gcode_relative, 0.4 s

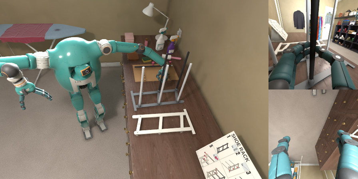R 396 -312 350, 11 13 -99, 2 99 14, 126, tips 0 -75 146, 12 74 147, -12 74 147. L 382 604 154, 70 -71 3, -71 -70 0, 7, tips 0 11 144, 12 -13 147, -12 -13 146. Base. Camera 1172 -114 1105, -60 35 -72, 46 89 4

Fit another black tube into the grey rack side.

T1 G91 G1 X0.2 Y0.2 Z-0.7
T2 G91 G1 X0.0 Y0.0 Z0.0 A-0.1 B-0.4 C0.0 S0.0
T2 M100 (thumb) 0.0 36.9 25.0
T2 M100 (index) 0.0 -34.3 18.3
T2 M100 (middle) 0.0 -32.3 17.1
